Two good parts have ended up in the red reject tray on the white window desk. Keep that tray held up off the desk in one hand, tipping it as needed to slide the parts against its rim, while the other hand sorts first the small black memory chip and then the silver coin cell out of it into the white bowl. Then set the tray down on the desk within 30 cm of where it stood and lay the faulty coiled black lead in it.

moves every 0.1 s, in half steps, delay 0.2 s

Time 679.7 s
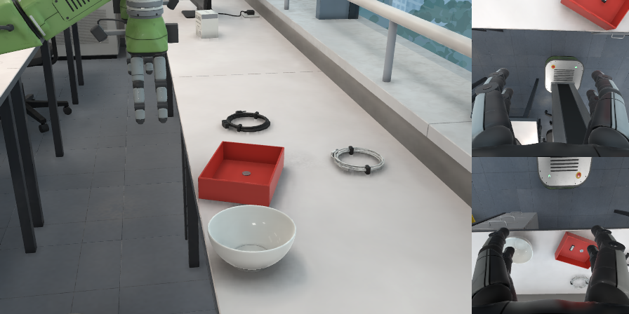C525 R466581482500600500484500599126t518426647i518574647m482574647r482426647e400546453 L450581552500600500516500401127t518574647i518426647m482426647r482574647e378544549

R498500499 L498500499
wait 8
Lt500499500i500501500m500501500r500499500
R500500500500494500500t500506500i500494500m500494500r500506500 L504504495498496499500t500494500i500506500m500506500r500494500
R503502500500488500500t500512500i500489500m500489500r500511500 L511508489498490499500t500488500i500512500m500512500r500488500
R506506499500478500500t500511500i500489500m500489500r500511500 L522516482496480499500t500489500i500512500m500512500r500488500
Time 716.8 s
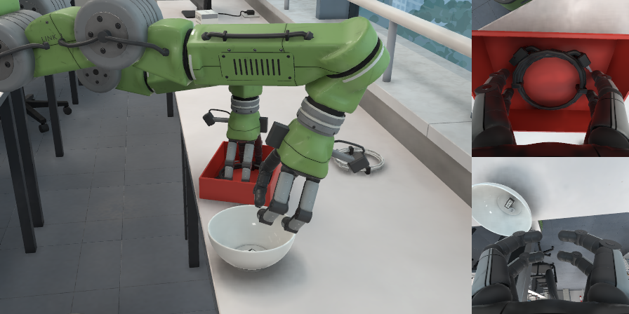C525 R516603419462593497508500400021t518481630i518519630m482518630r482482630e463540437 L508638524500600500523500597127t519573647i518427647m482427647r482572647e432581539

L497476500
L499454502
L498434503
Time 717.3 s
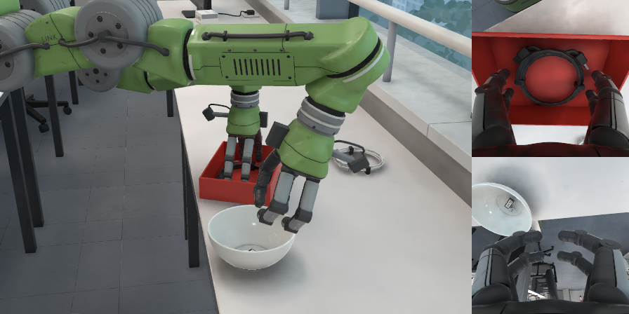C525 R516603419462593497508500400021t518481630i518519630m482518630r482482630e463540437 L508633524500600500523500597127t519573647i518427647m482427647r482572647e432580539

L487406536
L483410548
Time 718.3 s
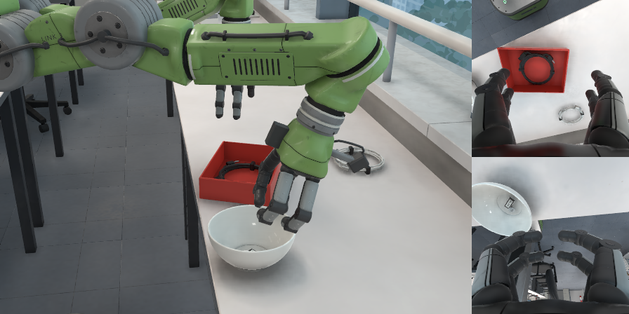C525 R516603419462593497508500400021t518481630i518519630m482518630r482482630e463540437 L503600537500600500523500597127t519573647i518427647m482427647r482572647e432566544

hold
hold
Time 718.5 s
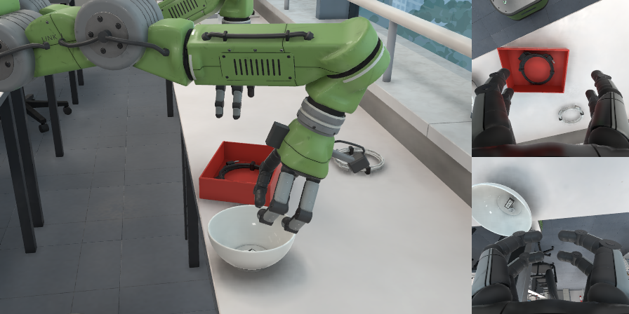C525 R516603419462593497508500400021t518481630i518519630m482518630r482482630e463540437 L503600537500600500523500597127t519573647i518427647m482427647r482572647e431566544

hold
hold
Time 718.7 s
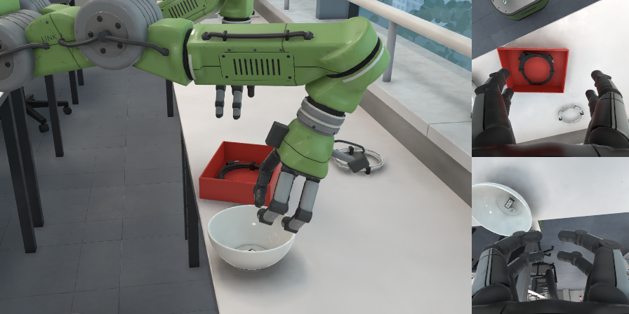C525 R516603419462593497508500400021t518481630i518519630m482518630r482482630e463540437 L503600538500600500523500597127t519573647i518427647m482427647r482572647e431566544

hold
hold
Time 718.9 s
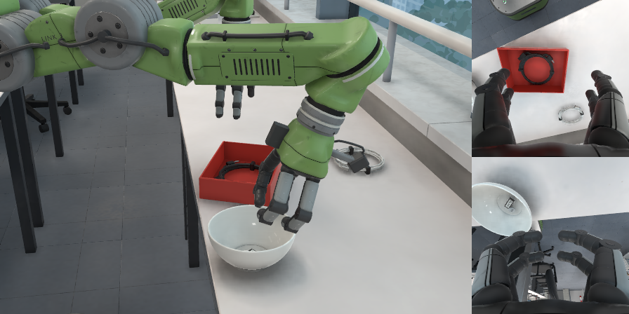C525 R516603419462593497508500400021t518481630i518519630m482518630r482482630e463540437 L503600538500600500523500597127t519573647i518427647m482427647r482572647e431566544

hold
hold
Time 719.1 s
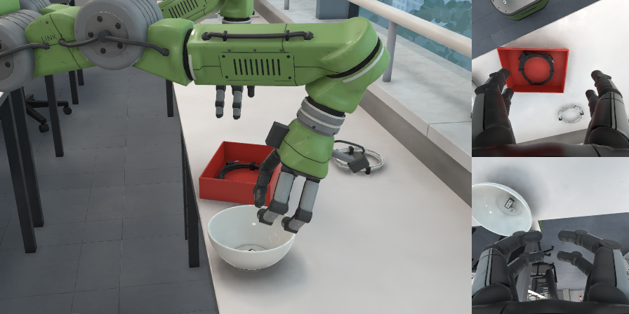C525 R516603419462593497508500400021t518481630i518519630m482518630r482482630e463540437 L503600538500600500523500597127t519573647i518427647m482427647r482572647e431566544

done
